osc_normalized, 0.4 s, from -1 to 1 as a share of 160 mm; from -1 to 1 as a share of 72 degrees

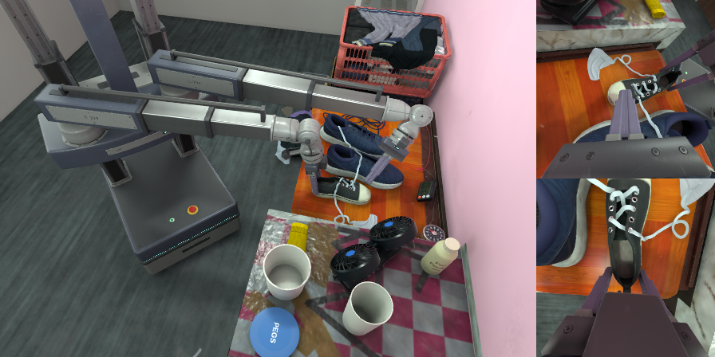R 570 415 32, 15 14 -98, 69 -72 0, 48. L 670 542 86, 8 -66 -75, -82 -47 32, 0. Camera 1034 -58 912, -52 31 -80, 53 85 -1

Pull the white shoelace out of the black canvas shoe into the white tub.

[-0.004, -0.004, -0.001, 0.000, 0.000, 0.000, 0.03, -0.020, -0.028, -0.004, 0.001, 0.006, 0.014, 0.70]
